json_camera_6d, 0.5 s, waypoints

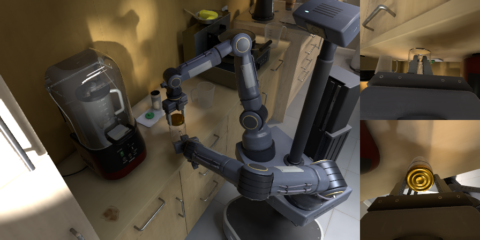R -16 -7 1248, 7 75 66, 76 -47 45, 74. L 9 105 1271, -20 -7 98, -95 25 -17, 12. Base. Camera 957, -8 -75 -66
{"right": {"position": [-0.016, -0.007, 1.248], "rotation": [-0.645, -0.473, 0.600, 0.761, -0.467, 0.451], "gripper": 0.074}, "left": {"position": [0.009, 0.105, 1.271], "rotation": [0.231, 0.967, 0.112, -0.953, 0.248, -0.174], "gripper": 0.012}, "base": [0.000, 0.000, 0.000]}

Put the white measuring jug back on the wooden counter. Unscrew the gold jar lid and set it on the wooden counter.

{"right": {"position": [-0.015, -0.020, 1.237], "rotation": [-0.792, -0.356, 0.497, 0.606, -0.559, 0.566], "gripper": 0.062}, "left": {"position": [0.009, 0.105, 1.270], "rotation": [0.230, 0.966, 0.114, -0.952, 0.248, -0.177], "gripper": 0.000}, "base": [0.000, 0.000, 0.000]}
